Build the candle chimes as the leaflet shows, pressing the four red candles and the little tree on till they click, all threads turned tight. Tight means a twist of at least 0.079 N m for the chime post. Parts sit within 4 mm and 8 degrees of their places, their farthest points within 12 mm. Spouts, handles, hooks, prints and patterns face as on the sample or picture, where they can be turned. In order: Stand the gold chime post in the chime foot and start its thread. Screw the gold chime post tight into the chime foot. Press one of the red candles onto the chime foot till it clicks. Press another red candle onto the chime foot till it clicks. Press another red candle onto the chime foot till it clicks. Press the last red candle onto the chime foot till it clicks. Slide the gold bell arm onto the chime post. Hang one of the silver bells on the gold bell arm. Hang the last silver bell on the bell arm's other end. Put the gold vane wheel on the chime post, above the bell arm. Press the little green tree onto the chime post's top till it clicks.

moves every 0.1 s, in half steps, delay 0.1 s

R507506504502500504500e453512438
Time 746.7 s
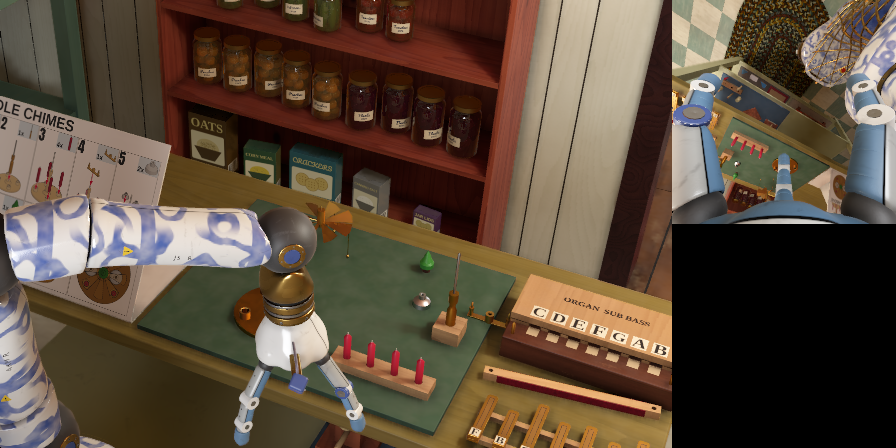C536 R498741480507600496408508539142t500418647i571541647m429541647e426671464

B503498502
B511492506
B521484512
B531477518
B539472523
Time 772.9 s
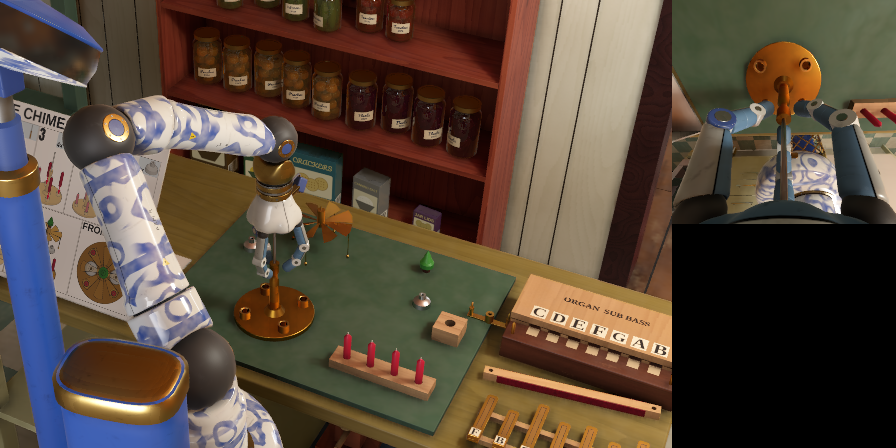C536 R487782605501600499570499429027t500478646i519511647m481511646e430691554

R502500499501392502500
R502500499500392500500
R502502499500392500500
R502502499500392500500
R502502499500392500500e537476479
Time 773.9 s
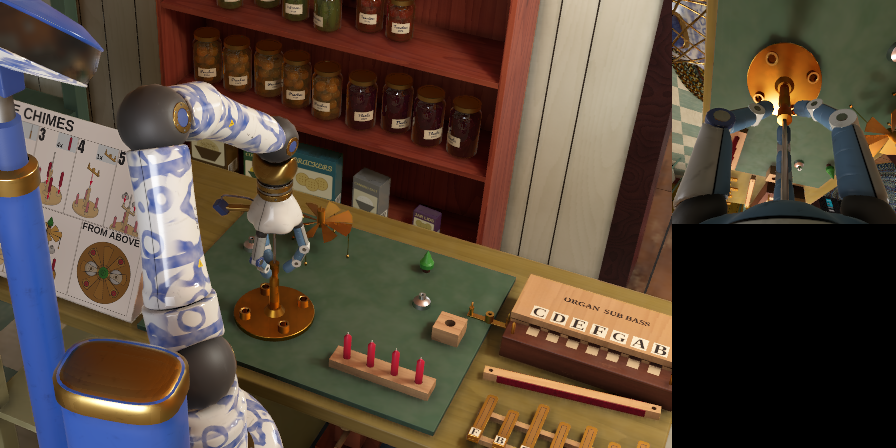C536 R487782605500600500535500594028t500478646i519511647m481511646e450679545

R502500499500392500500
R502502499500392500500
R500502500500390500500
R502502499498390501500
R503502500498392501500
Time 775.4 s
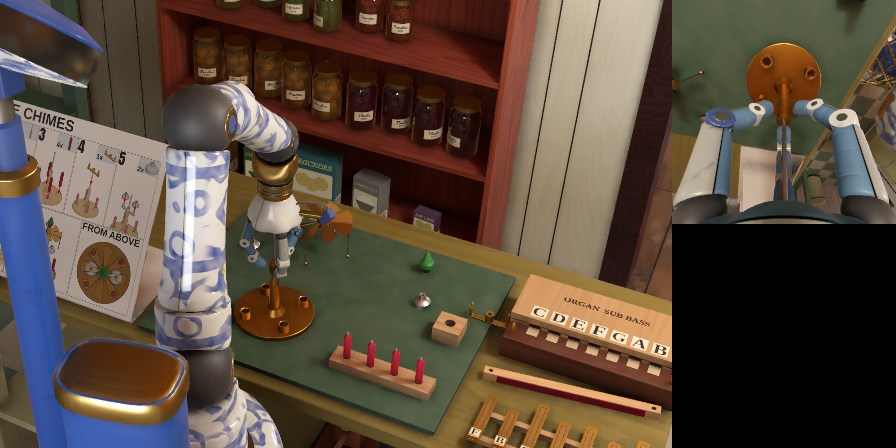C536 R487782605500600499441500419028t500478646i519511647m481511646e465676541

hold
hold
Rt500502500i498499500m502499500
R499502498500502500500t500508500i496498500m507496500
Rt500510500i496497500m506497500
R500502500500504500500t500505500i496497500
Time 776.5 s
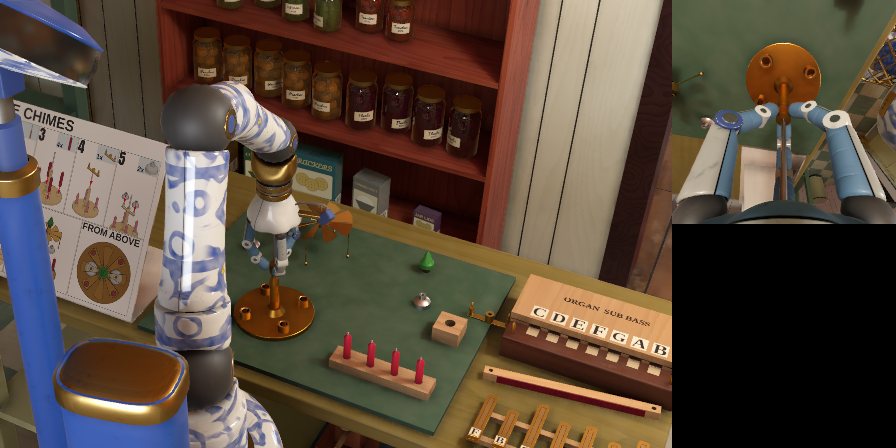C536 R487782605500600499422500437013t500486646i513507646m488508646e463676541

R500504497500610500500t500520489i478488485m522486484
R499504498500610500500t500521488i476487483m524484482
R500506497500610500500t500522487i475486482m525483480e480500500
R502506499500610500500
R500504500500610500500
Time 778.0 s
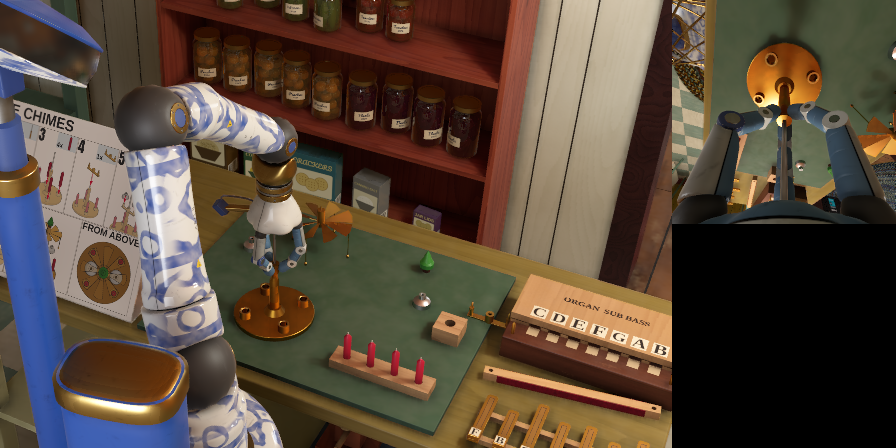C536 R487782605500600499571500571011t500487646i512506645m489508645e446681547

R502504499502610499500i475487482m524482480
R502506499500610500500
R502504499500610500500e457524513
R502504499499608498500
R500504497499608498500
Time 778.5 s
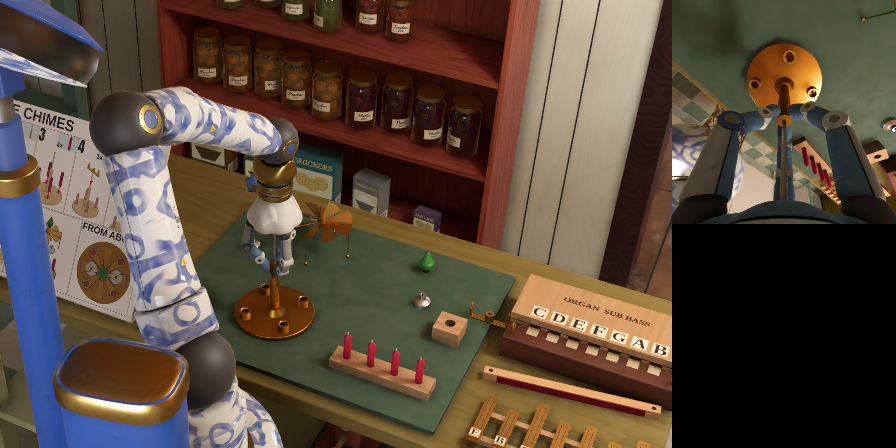C536 R487782605500600500597500478011t500487646i512506645m489507645e435687551

R502504499500610500500
R502504499500610500500e457536520
R500504497500610500500
R500504497500610500500
R500504497500610500500
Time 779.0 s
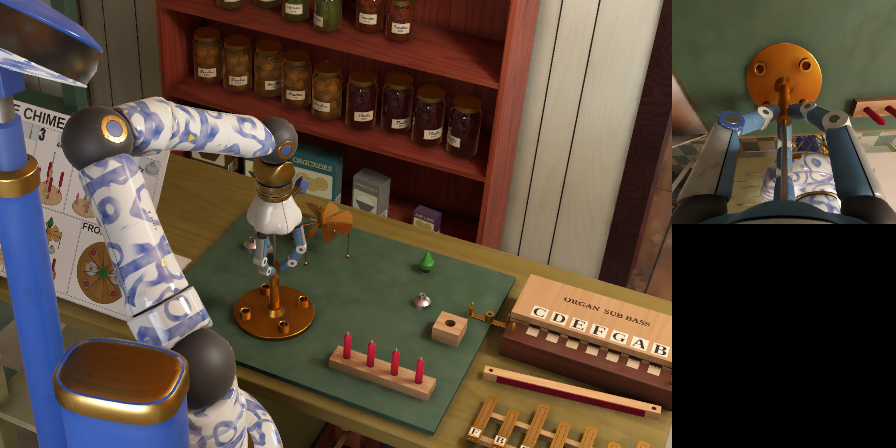C536 R487782605500600500533500406011t500487646i512506645m489507645e424697557

R500504497498608501500i475488483m524481481e467544523
R500504497498610501500
R500504497498610501500
R500504497500602500500
R502504499500564500500
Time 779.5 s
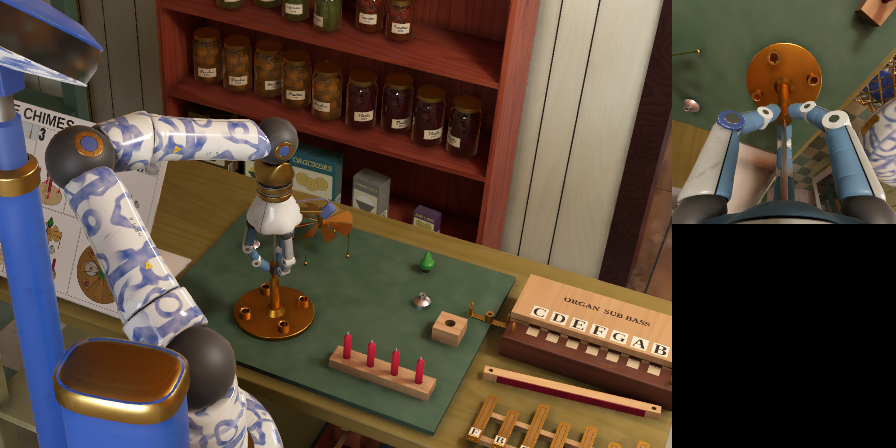C536 R486782605500600500438500422011t500487646i512506645m489507645e417708563

hold
R500504497498504501500
R502502499500498500500i473490483m522480481
hold
hold
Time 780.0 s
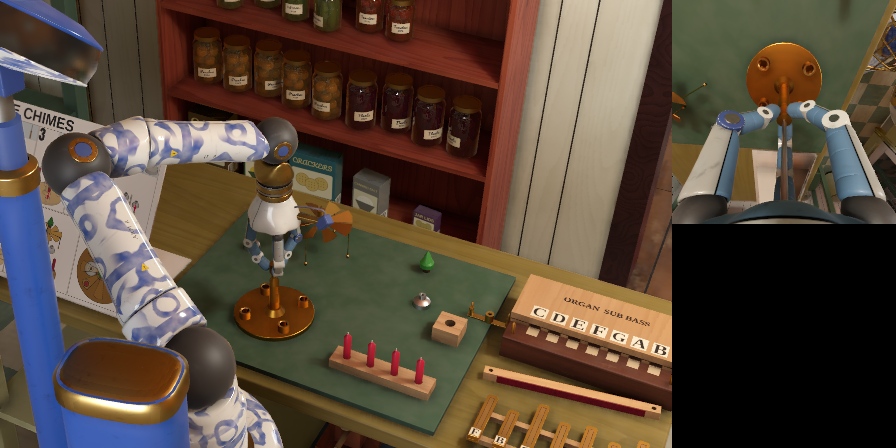C536 R486782605500600501425501434011t500487646i513505645m489508645e417709563

hold
hold
R502502499500498500500t500513494i484494492m514489491
R502502499500496500500t500501499i498499499m501499499
R502502499500496500500t500499500i501500500m499500500
R502502499500494500500t500499500i501501500m499500500
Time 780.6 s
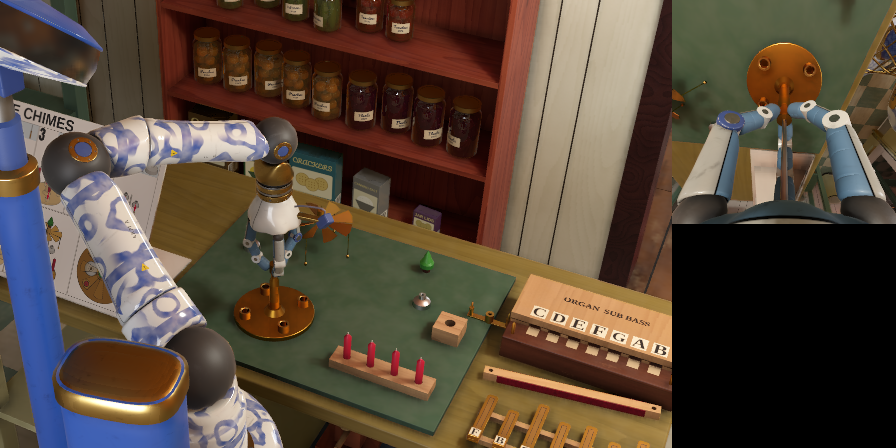C536 R486782605501600500426501432014t500485646i514506646m488509646e417709563

R502504499500488500500t500499500i501501500m499500500
R502504499500476500500t500498499i502501499m498501499
R502502499500446500500t500493500i505503500m495502500
R502502499500414500500t500493500i505504500m493503500
R502502499500400500500t500496500i503503501m495502501e523458477
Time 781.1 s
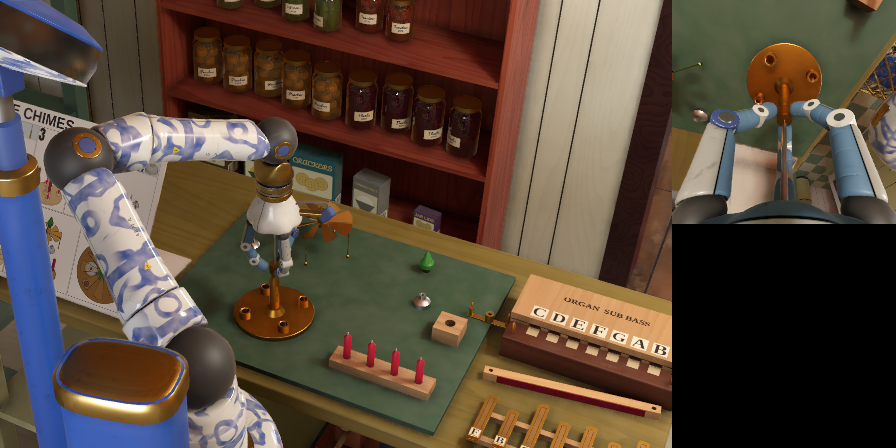C536 R487782605501600500458500409025t500479646i518509646m483511646e419704561

R502502499500398500500t500499500i501502501
R502502499500398500500
R502500499500398500500
R502500499500396500500m500499500e531458474
R502502499500396500500
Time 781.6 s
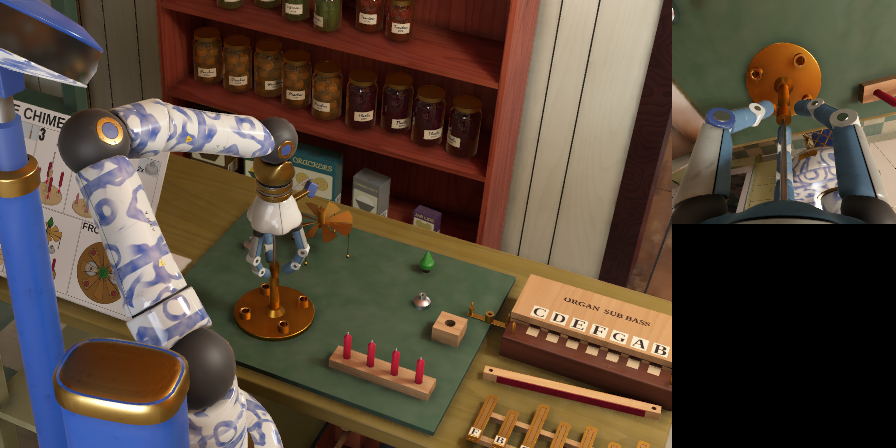C536 R487782605501600500550500413029t500478646i519511647m481512646e427694555

R502502499500398500500
R502502499501398502500
R502502499501398502500e536466475
R502502499500396500500
R500502500500398500500
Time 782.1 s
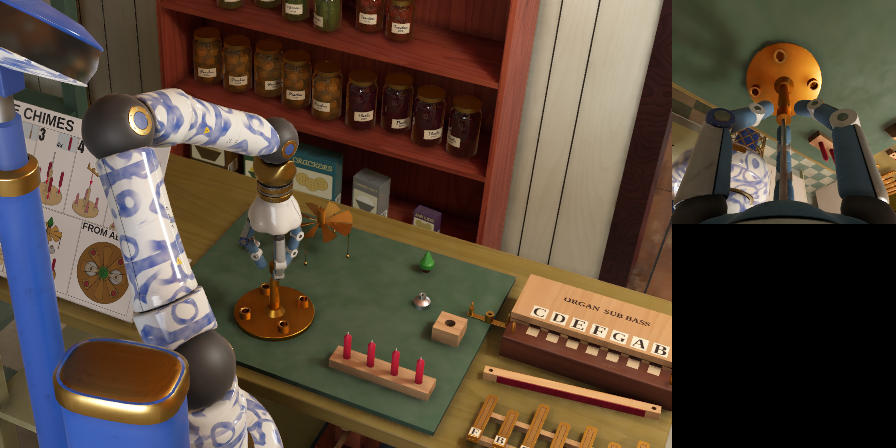C536 R487782605500600500600500490029t500478646i519511647m481511646e437685550

R502500499500398500500
R502500499500398500500
R502502499500396500500
R502502499500398500500e529484483
R502502499500398500500
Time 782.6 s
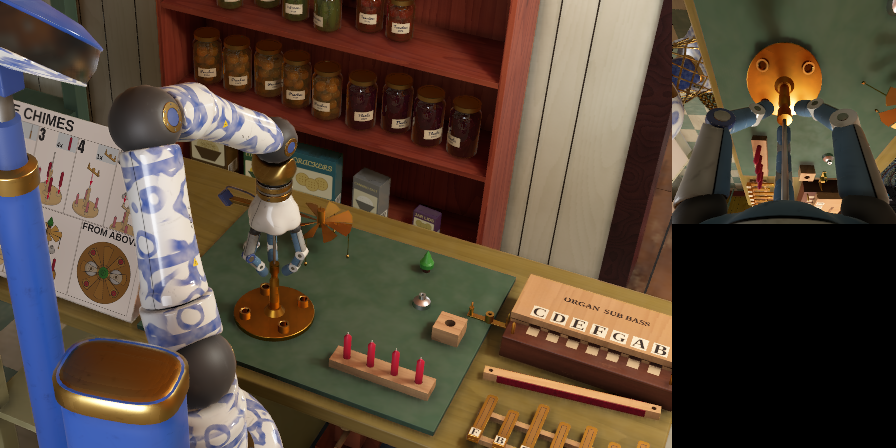C536 R487782604501600500566500575029t500478646i519511647m481511646e447680546

R502502499500398500500
R502502499500404500500
R502502499500440500500
R500502500500478500500
hold
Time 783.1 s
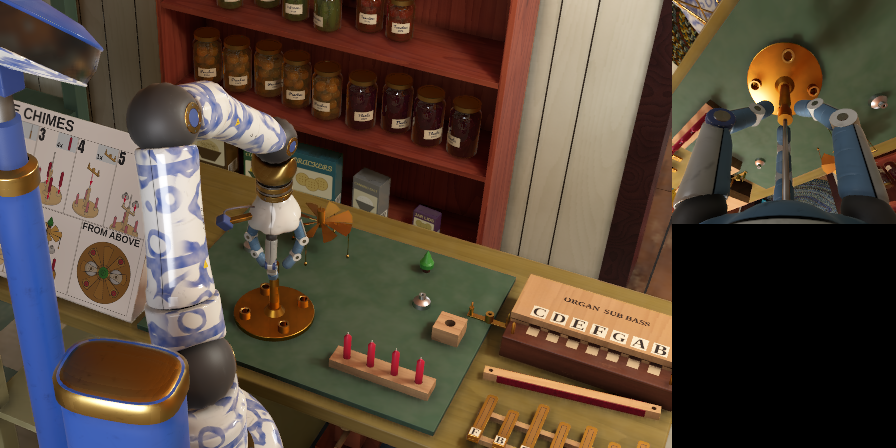C536 R487782604501600500507500600029t500478646i519511647m481511646e452678544

hold
Rt500502500i497499500m502499500
Rt500508500i493496500m507496500
R503502500498502501500t500510500i496498500m508495500
R503502500498504501500t500505500i495497500m504498500
R502504499500508500500m502499500
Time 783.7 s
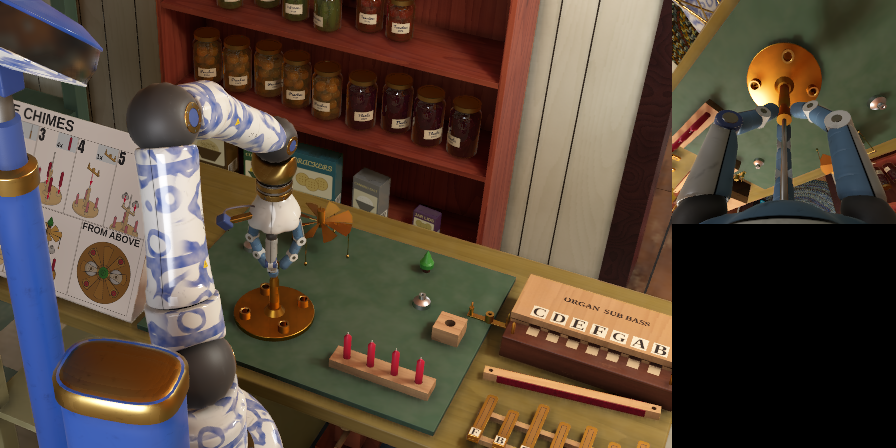C536 R487782605500600499508501600016t500485647i514508647m486507647e452678545

R502504499502518499500t500508496i489493494m510494494
R502504499500552500500t500516491i480488487m520489487e484502499
R502506499500586500500t500516491i480489486m519489487
R500504500500600500500i480491487m517488488
R500504500501604502500i477492486m516486488e469510506
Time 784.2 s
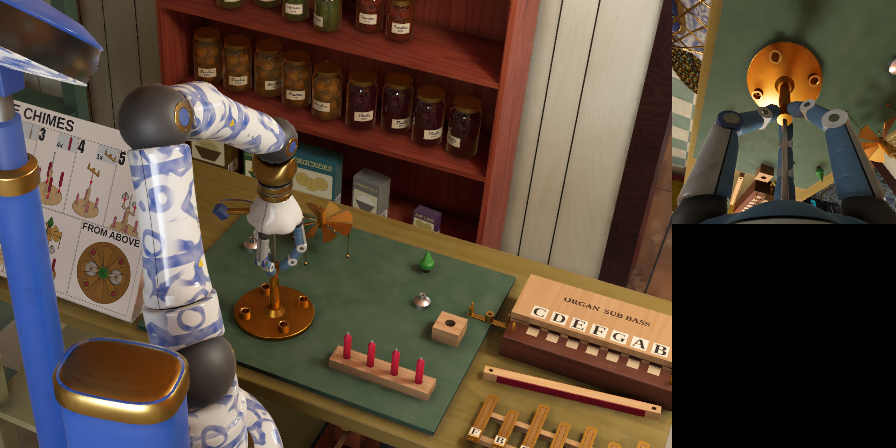C536 R487782604501600499559500580012t500487645i515503646m492510645e448680546

R502502499500496500500t500517490i473493484m516482486
Ri471496483m512480487
Ri470496483
Ri471495483m514481487
R502502499
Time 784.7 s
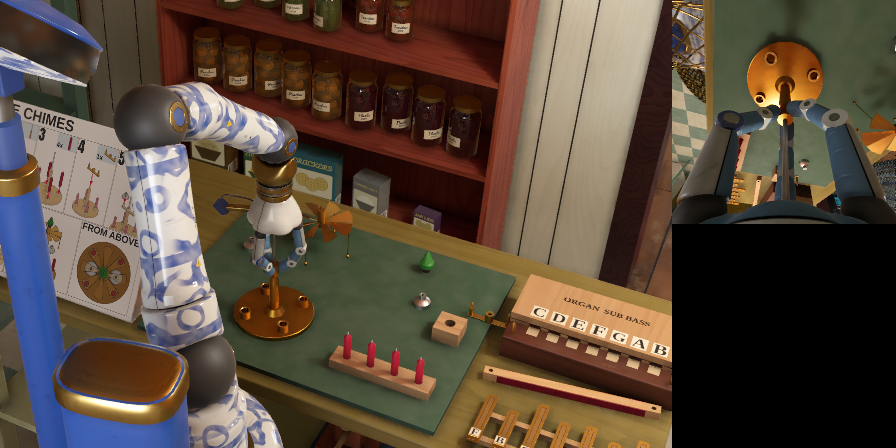C536 R487782604501600499558500581011t500487645i515504646m492509645e448680546

Rt501518490i470494482m516479485
R502504499500502500500t501520488i468493479m518477482
R502504499500504500500t501520488m517477482
R502506499500506500500t501520488i467494479
R502506499500506500500t501520488m517476483
R502502499500498500500
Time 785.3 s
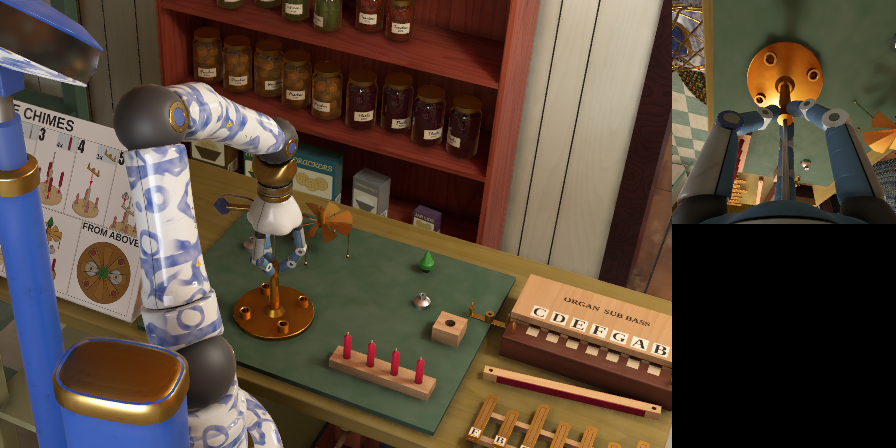C536 R487782604500600499561500580011t500487645i515504646m492509645e448680547

Rt501520488i467496480m516475483
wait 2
Rt501520488i466496479m516474482
Rt501512493i478494488m513485489
R502500499t500502499i496500499m502497499
Rt500499500i500501500m499500500
Rt500499500i501501500m498500500
Rt500499500i501501500m498500500
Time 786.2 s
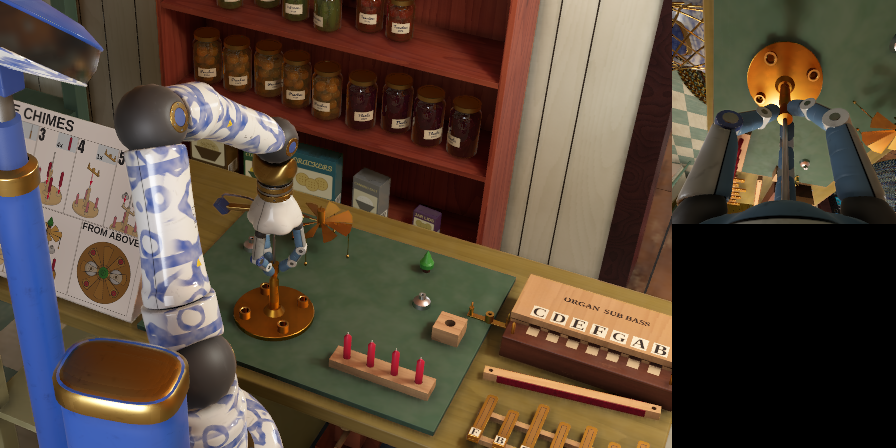C536 R487782604501600499559500581016t500485646i517504646m490511645e448680546

Rt500498500i501502500m498500500
R502496499t500494500i503504500m494502500
R502480499i502506500m493501501
R493468488500498500500
R477464460502492499500t500498501m496500501
R476468433503484498500i500501500
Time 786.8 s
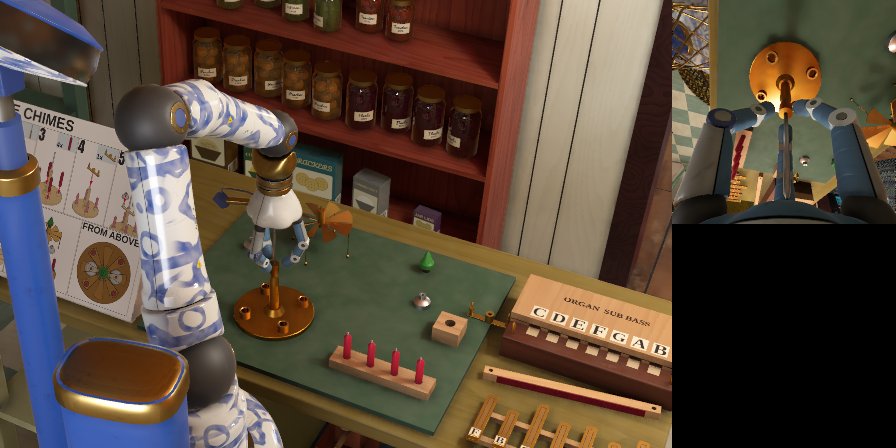C536 R486777603501600499558500581027t500479646i519510646m483511646e449676538

R508482416503474498500
R545502418504466499500
R573518431506464498500
R589526445506464498500
R595532453505464496500
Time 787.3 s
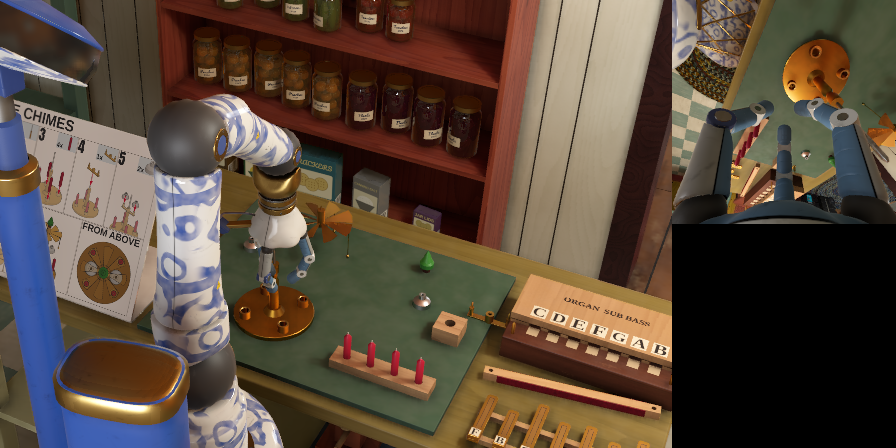C536 R494775583502600505534494594028t500478647i519511646m481511646e466670517

R597538459505464496500
R593540464506466498500
R579540472506470498500
R558536483504476499500
R536528490502486499500
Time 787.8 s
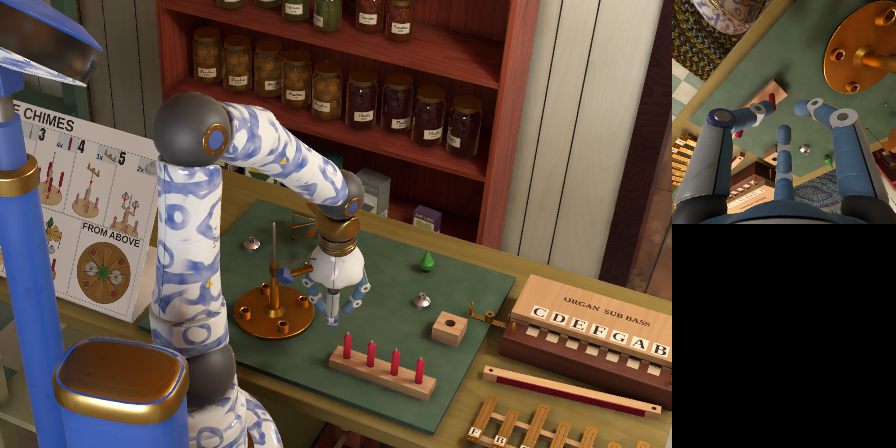C536 R515784573500599511505489599028t500478647i519511646m481511646e465672531

R515516496502494499500
hold
hold
R503504500
R503508500t500502500i499500500m501499500
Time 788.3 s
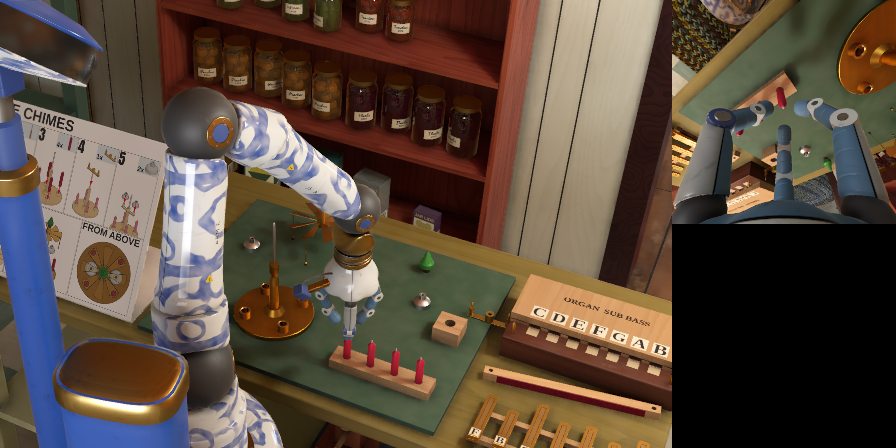C536 R518786573500599512501488599028t500478647i519511646m481511646e465673533

R504516502t500508497i490495496m509494496
R504526502t500501500i499500500m501499500
R502538503t500508496i490494495m510494495
R503542500t500498501i503502502m497502502
R503536500
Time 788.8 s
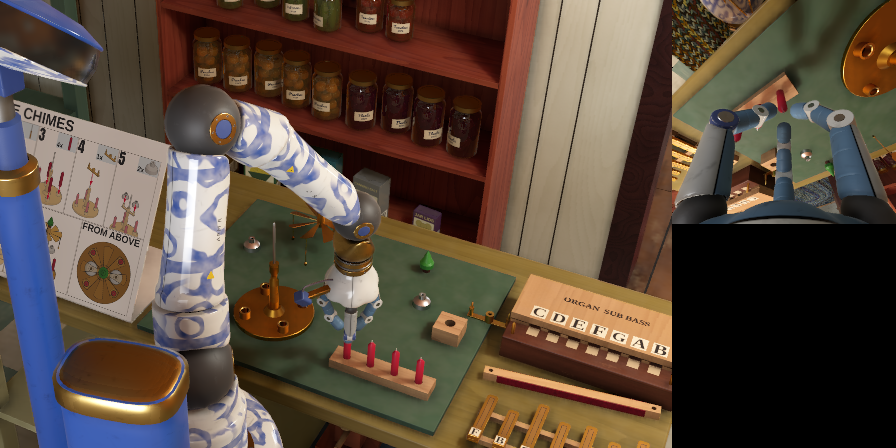C536 R518792573500599512501488599013t500485644i512507644m488507644e467675540

R503524500i505503503
R502514499t500498501
hold
hold
hold
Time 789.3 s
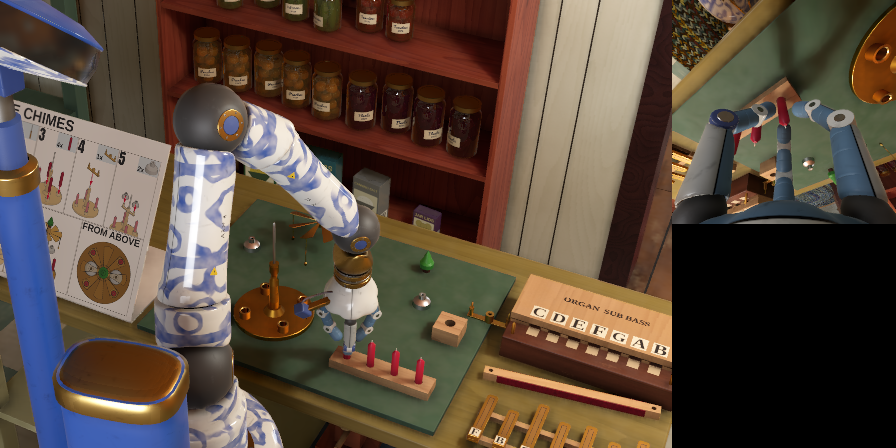C536 R518796573500599512501488599023t500481646i517510647m483510647e468676542

hold
R503504500
hold
R501504502
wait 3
R503502498500498500500t500504500i496498500m504498500
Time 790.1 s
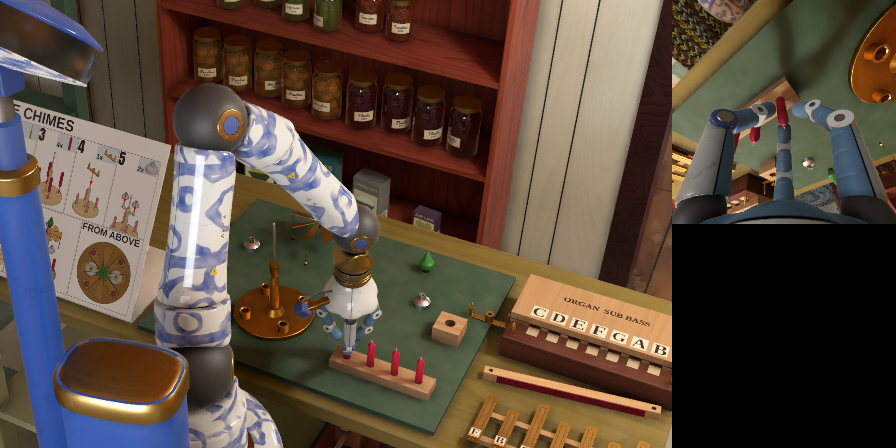C536 R518796574500599512501488599023t500481646i517510647m483510647e468677542

R502502496t500505500i496497500m504497500
Rt500505500i495497500m504497500
Rt500505500i495497500m504497500
Rt500502499i497498498m503498498
Rt500508496i489494494m511494494
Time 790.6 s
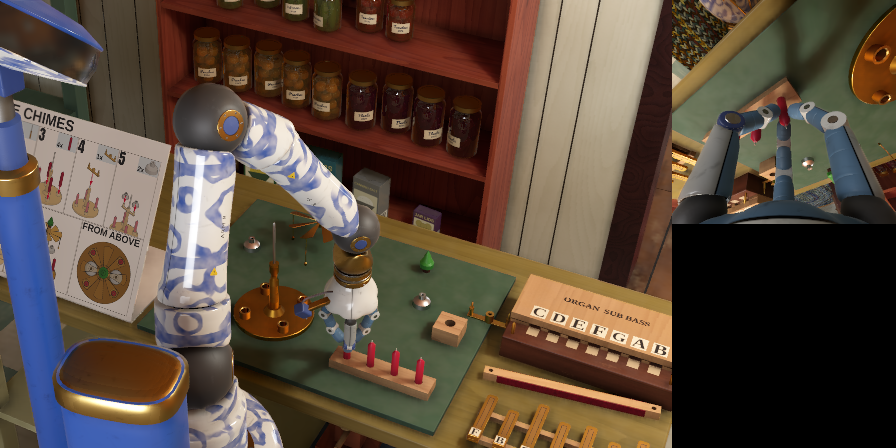C536 R518796573500599512500488599011t500487647i512507647m488507647e468676542

Rt500515492i481489488m519489488
Rt500518490i478487485m522488485
hold
Ri479488485
hold
Rm521488485
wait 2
R502490499e488492484
R502474499
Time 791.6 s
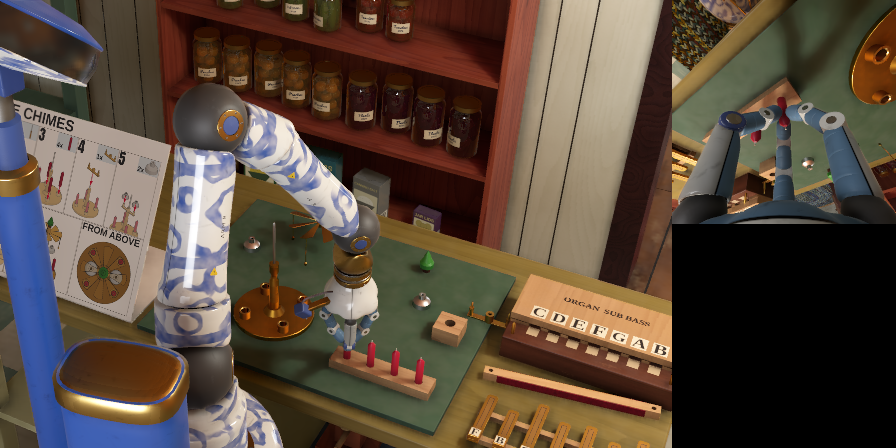C536 R518796573500599512500488599007t500489645i510505645m490505645e467676541

R498450504
R492436509
R465448527
R438474545
R423494557
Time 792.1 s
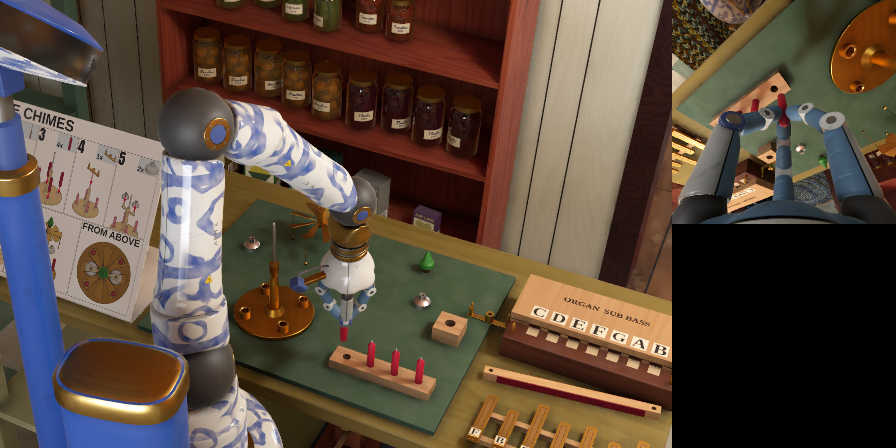C536 R513782577500599512500488599007t500489645i510506645m490505645e463672528

R421508555e473500498
R425518550
R433524544
R452526529
R472524516
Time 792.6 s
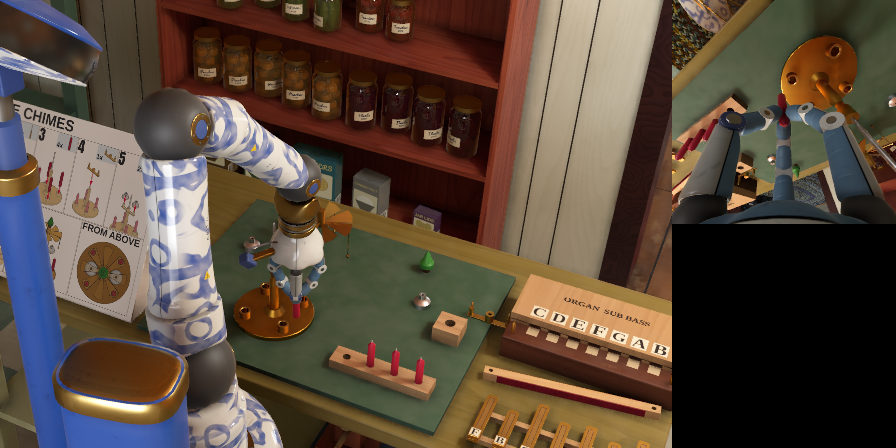C536 R494785590501599511500489599007t500489645i510506645m490505645e455673533

R489516506
hold
hold
R503504500
hold
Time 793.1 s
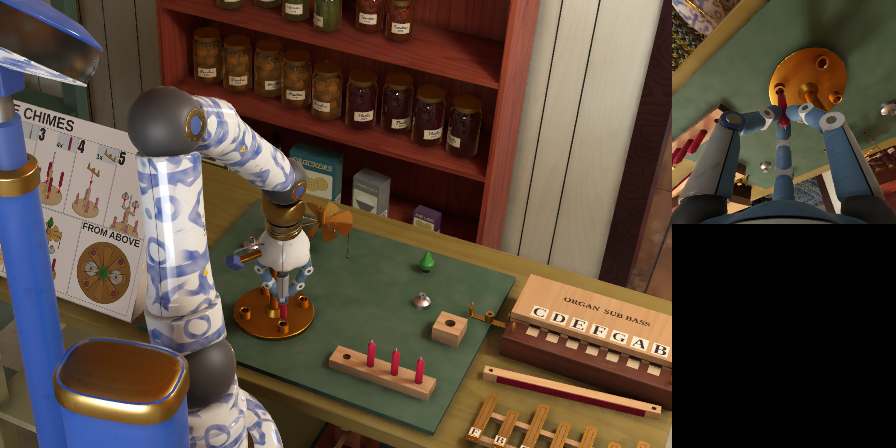C536 R491787592500599512500488599007t500489645i510506645m490505645e455674534

hold
R502508499497500500500
R501512502496500501500
R501514502496500501500
R503514500
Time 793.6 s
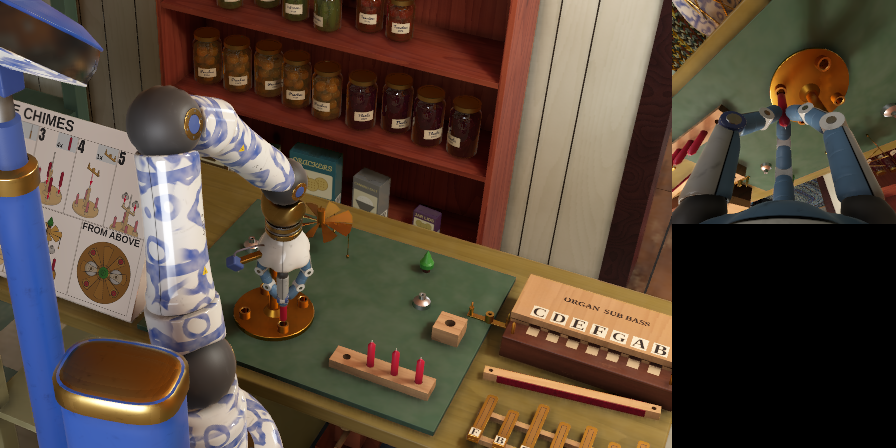C536 R491789592500600510500490600007t500489645i510506645m490505645e453675537

R502514499497500500500
R500512500
R501512502
R503514500
R503514498
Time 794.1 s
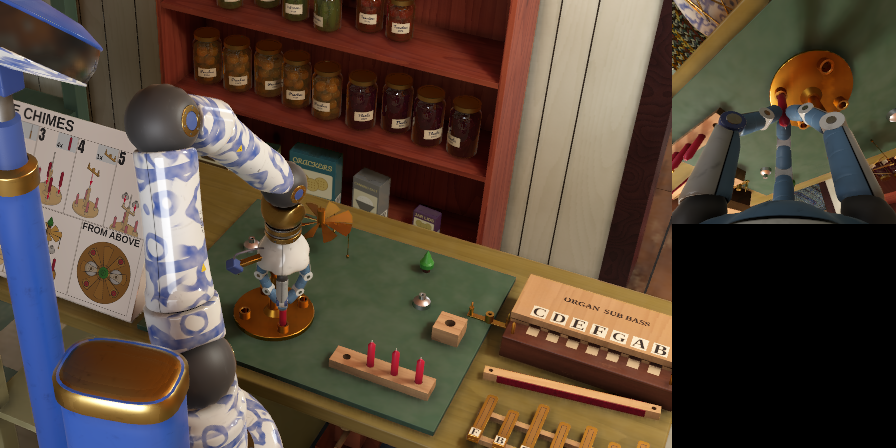C536 R491791592500600508500492600007t500489645i510506645m490505645e453676540

R502514499
R502514499
R502514499
R502512499
R503514500
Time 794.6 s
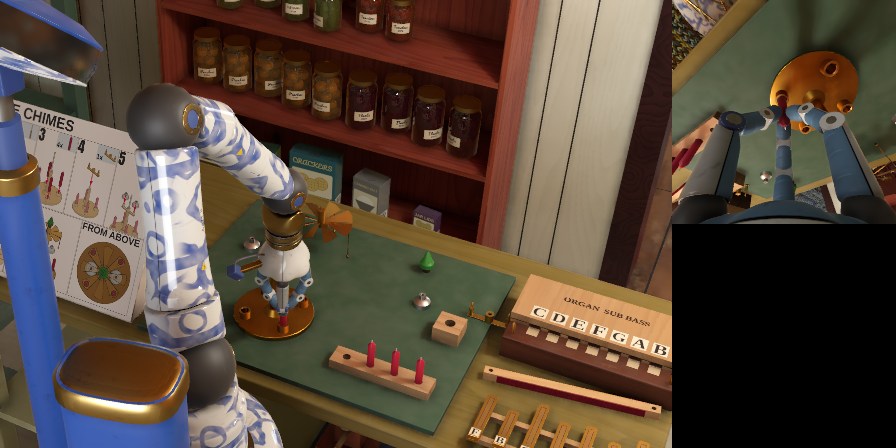C536 R491794592500600508500492600007t500489645i510506645m490505645e453677542

R503516500
R503518500
R503520500
hold
hold
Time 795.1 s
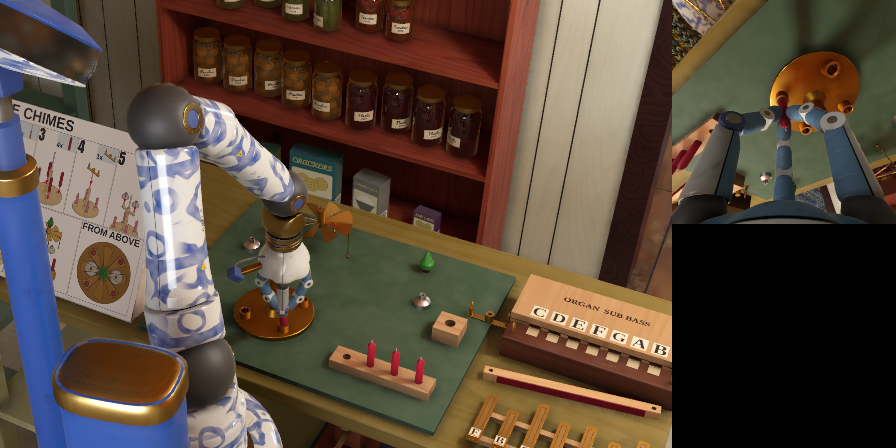C536 R491795592500600509500491600006t500490645i510506645m491506644e453677543

R501510502t500512494i483490490m516491490
R501504502t500504498i494496497m506497497
R503504500t500499500i501500500m501500500
R503504500i501501500m499501500
R502492499t500499500i501501500m499501500
R503478500t500498499i501501499m498501499
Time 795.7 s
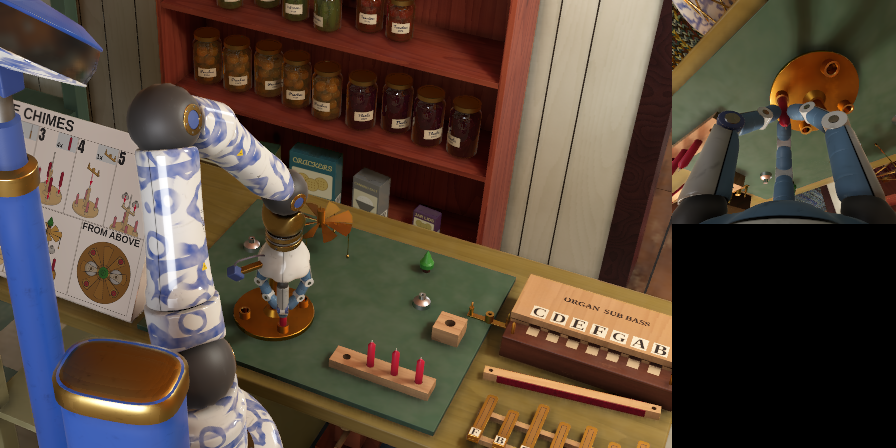C536 R491794592500600508500492600011t500487646i512507646m489507645e453677541

R512458496501502502500t500497499i502502499m498501499
R525448486503504500500i502501500e515478443
R549460472502504499500t500497501i503502501m497502501
R571480461502506499500t500497501
R584494456500506500500t500497501i502501501m497502502
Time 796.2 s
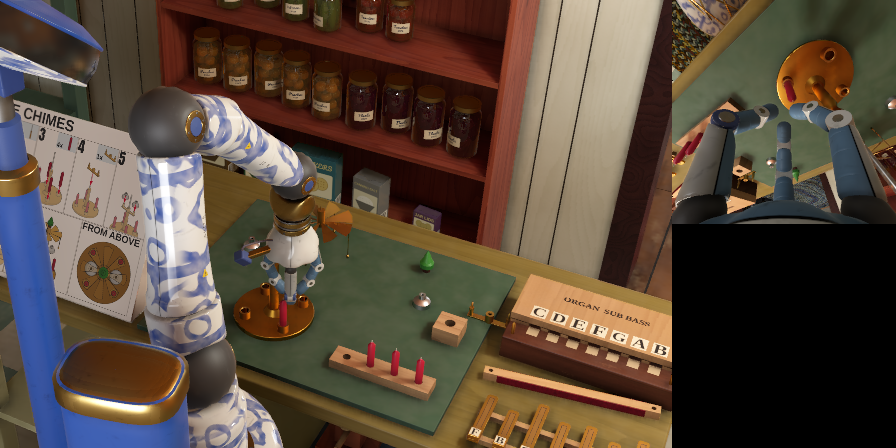C536 R498783588500600510502490600018t500483645i515509645m486508645e458673532

R588500453500506500500t500498501i502501501
R586502452502506499500m498501501
R584506451502506499500
R578512453502506499500
R568518458502504499500
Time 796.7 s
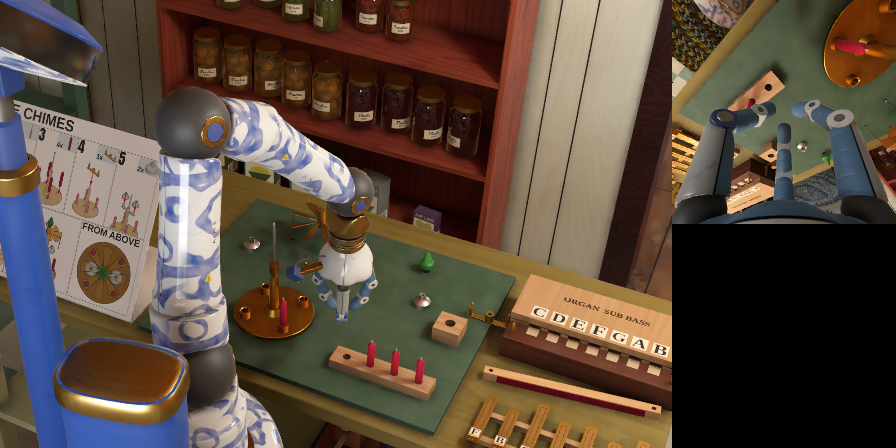C536 R520783575501599511508489599023t500481646i517510646m483510646e465673534

R546522468502504499500
R523522477
R510514490
R505508496
hold
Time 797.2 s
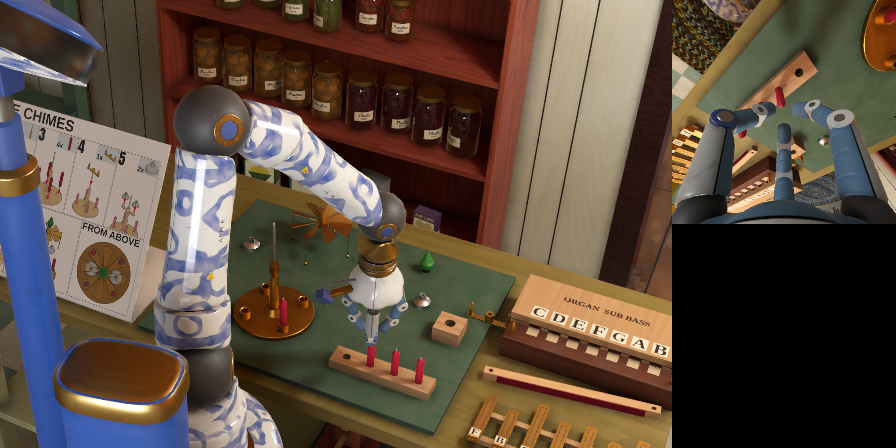C536 R528786568501599512510488599023t500481646i517510646m483510646e469675537

hold
R503510500
R503520500
R503534500
R500544500
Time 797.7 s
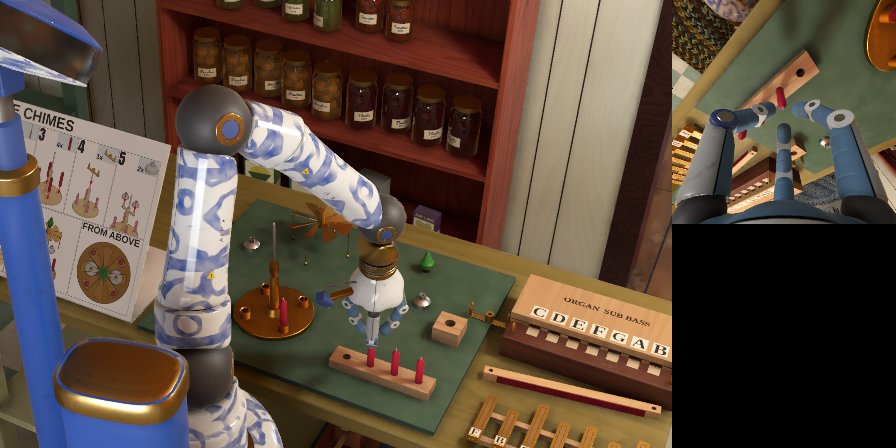C536 R528789568501599512510488599023t500481646i517510646m483510646e470676540

R502540499e503510523
R502528499500500500500e501506514
hold
R502506499
hold
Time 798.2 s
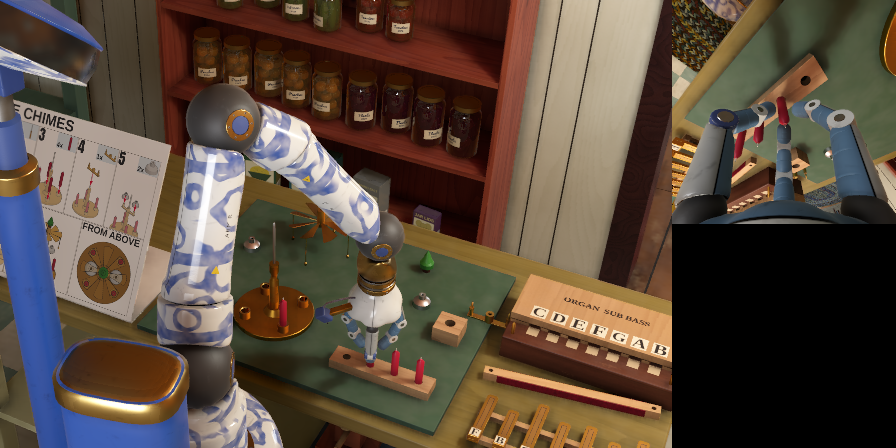C536 R528796568501599512510488599023t500481646i517510646m483510646e472678545

hold
Rt500502500i498499500m502499500
Rt500505500i496498500m504498500
hold
Rt500505500i496497500m504497500
Rt500504500i496497500m504497500
Rt500502499i497498499m502498499
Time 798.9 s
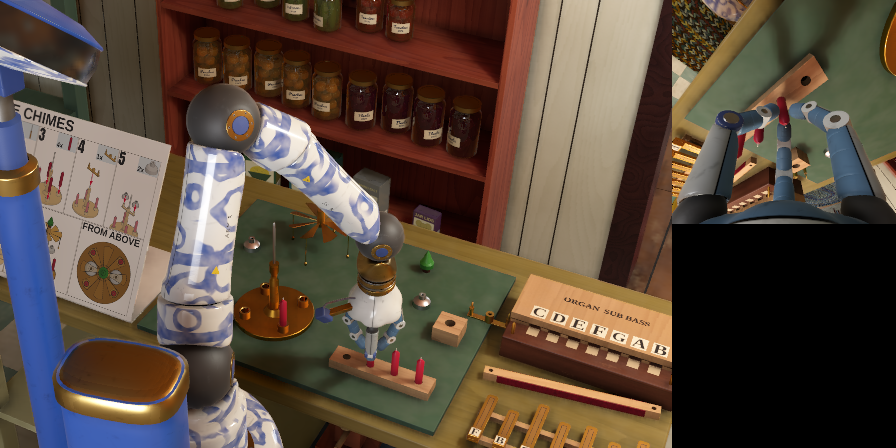C536 R528796568501599512510488599013t500487646i513507647m487507647e472678545

Rt500508496i490494494m510494494
Rt500514492i482490488m518490488
Rt500518490i478487484m523488484
Rm522488485
Ri479488485
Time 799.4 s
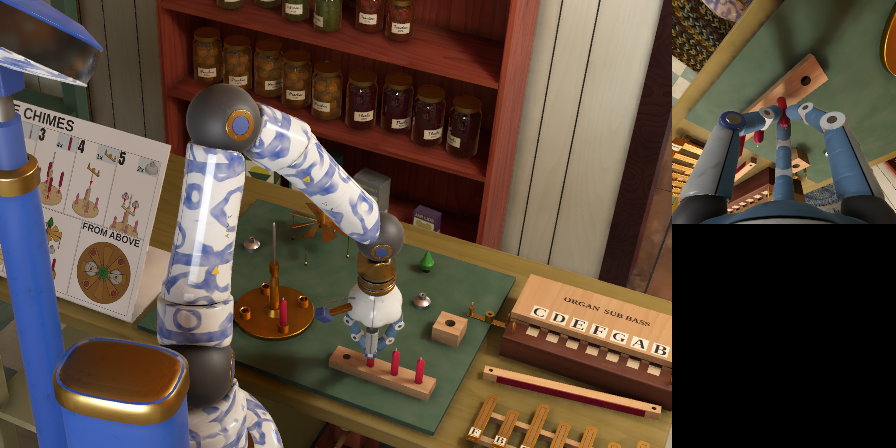C536 R528796568501599512510488599007t500489645i510505645m490506645e472678545

hold
hold
R503490500
R502472499
R496448498500504500500
R487436500500510500500
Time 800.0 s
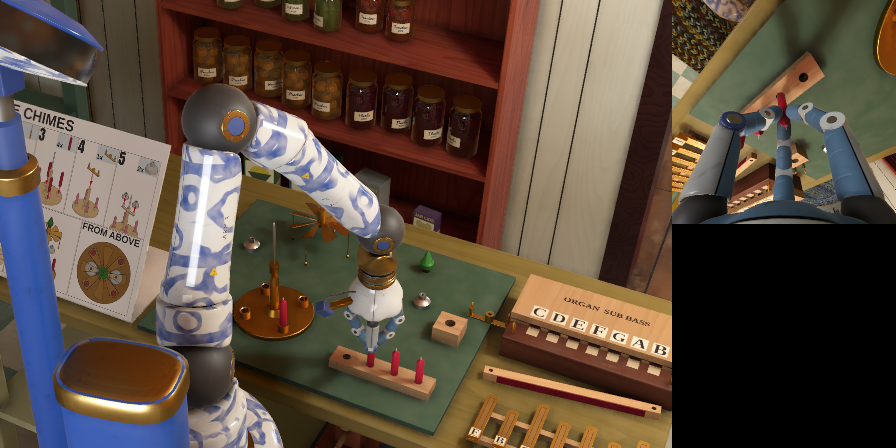C536 R528789568502599512511488599007t500489645i510506645m490506645e469675540

R456448506500520500500
R424472516500530500500
R408490525498534501500
R409498532498536501500
R410502536501536502500
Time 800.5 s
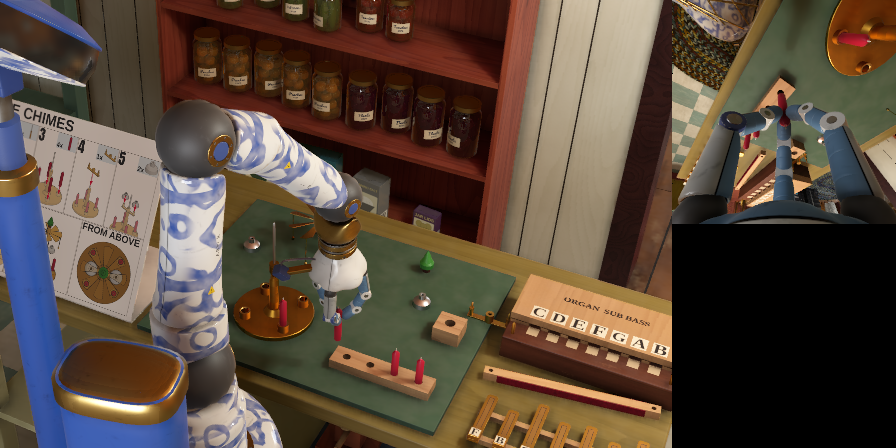C536 R509781573505599510536489593007t500489645i510506645m490506645e469670515

R409502542503536500500
R408504545500536500500
R411510548500534503500
R416514554500534503500
R424518558501534502500
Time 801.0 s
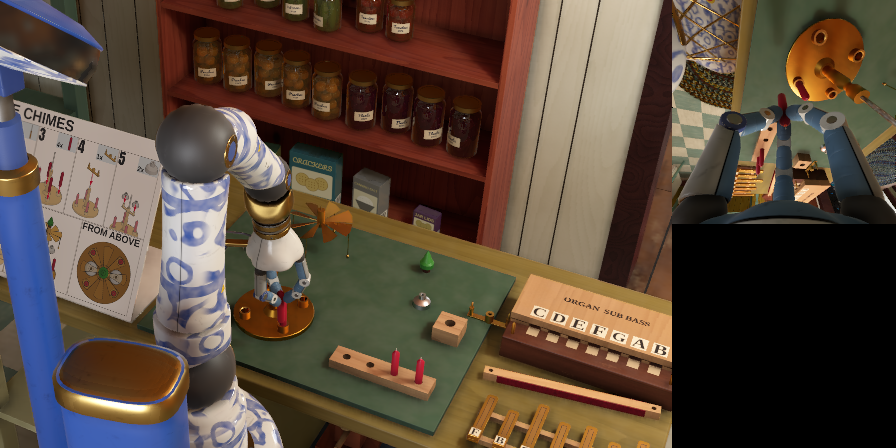C536 R486782585509599508563488577007t500489645i510506645m490506645e463670519

R434524565501534502500
R450528566501532502500
R467526553501524502500
R482520536502514503500
R496512518502506503500
